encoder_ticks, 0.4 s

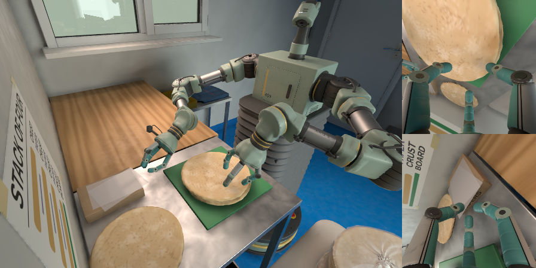R joints 71 31 -86 97 32 -67 -86, 702 -102 55, 87 16 -47, -46 -8 -88, 21, tips 0 -19 147, 16 9 146, -16 9 147. L joints 81 46 -73 114 108 -97 53, 519 158 102, 29 -26 -92, -67 64 -39, 72, tips 0 44 146, 39 -22 147, -38 -22 146. Torso joints 296. Base. Camera 903 467 583, -52 -65 -55, -79 61 3
2856,2403,1071,3147,2414,1281,1074,21,0,-19,147,16,9,146,-16,9,147,2969,2570,1215,3347,3280,943,2649,72,0,44,146,39,-22,147,-38,-22,146,296,0,0,2048

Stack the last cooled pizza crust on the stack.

2856,2404,1071,3149,2414,1281,1074,21,0,-19,147,16,10,146,-16,9,147,2992,2449,1187,3128,3184,948,2766,71,0,43,146,38,-21,146,-38,-22,146,296,0,0,2048
